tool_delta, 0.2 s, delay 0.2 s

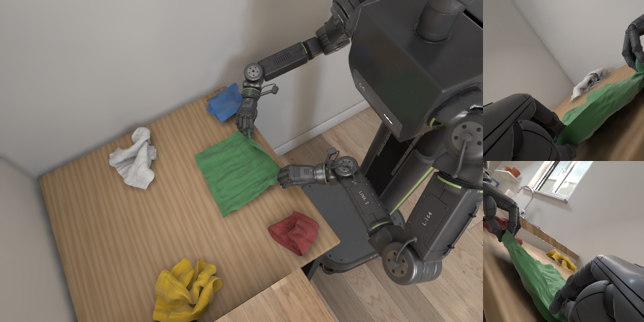R -51 950 637, -2 81 -59, -28 -57 -77, 0, tips 9 48 98, 18 38 103, 1 50 107, -11 40 102, -23 43 92. L 48 950 462, -57 81 13, 82 57 3, 0, tips 13 -37 103, 18 -47 106, 3 -44 104, -10 -40 102, -24 -42 92. Base. Camera 1802, -8 87 48, 100 9 0

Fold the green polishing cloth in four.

R483553464517496520500t508518487i498488493m502487493r500501500 L488440472479499485500t502483492i499513495m500504498r500499500
